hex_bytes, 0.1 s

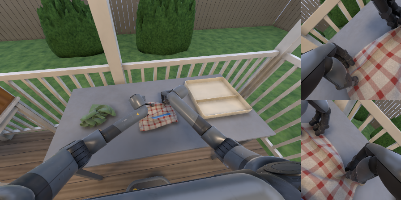R 105 644 523, -1 100 1, -43 -1 90, 0, tips 15 37 124, 24 49 124, 6 52 127, -13 48 121. L -57 661 492, 1 100 1, 1 1 -100, 32, tips 16 -23 123, 26 -70 124, 6 -73 124, -15 -71 121. Base. Head -8 50. Camera 1477, 0 77 64, 100 0 0

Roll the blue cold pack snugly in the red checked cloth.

800800800800800800FFF800800800800800800800800800800800800800814800800800800FFF80F78E7C37F684E7E58008377F37F8819800800800800800800
